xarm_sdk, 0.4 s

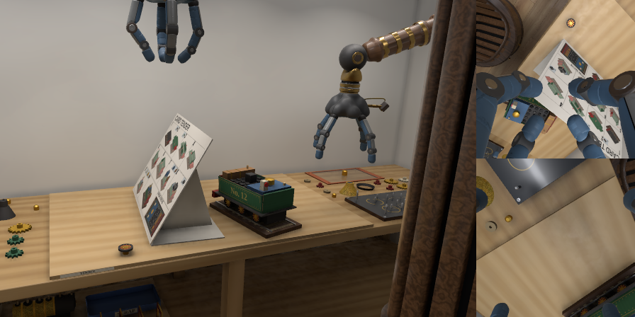R 567 -200 198, 0 0 -100, -24 97 0, 195, tips 0 -107 179, 107 0 179, 0 107 179, -107 0 179. L 455 391 469, 0 0 -100, 8 100 0, 49, tips 0 34 179, 34 0 179, 0 -34 179, -34 0 179. Base. Camera -449 611 479, 88 -39 -25, -40 -92 5
right.set_servo_cartesian([567.4, -200.2, 198.2, -179.8, 0.1, -166.0])
right.set_gripper_position(848)
right.move_thumb(0.0, -107.4, 178.8)
right.move_index(107.1, 0.2, 179.0)
right.move_middle(-0.2, 107.1, 179.0)
right.move_ring(-107.3, -0.1, 179.1)
left.set_servo_cartesian([454.7, 391.0, 468.9, 180.0, 0.1, 175.4])
left.set_gripper_position(213)
left.move_thumb(0.0, 34.3, 179.2)
left.move_index(34.3, 0.0, 179.2)
left.move_middle(-0.4, -34.3, 179.3)
left.move_ring(-34.0, 0.3, 179.1)
base.move(0.0, 0.0, 0.0)

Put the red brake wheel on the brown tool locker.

right.set_servo_cartesian([567.8, -200.2, 197.8, -179.8, 0.1, -166.0])
right.set_gripper_position(847)
right.move_thumb(0.0, -107.8, 178.5)
right.move_index(106.6, 0.1, 179.0)
right.move_middle(-0.2, 107.2, 178.9)
right.move_ring(-107.0, -0.1, 178.8)
left.set_servo_cartesian([452.7, 432.0, 394.0, 179.5, 0.0, 172.1])
left.set_gripper_position(214)
left.move_thumb(0.0, 34.3, 179.3)
left.move_index(34.0, 0.0, 179.3)
left.move_middle(-0.8, -33.9, 179.1)
left.move_ring(-34.1, 0.3, 179.0)
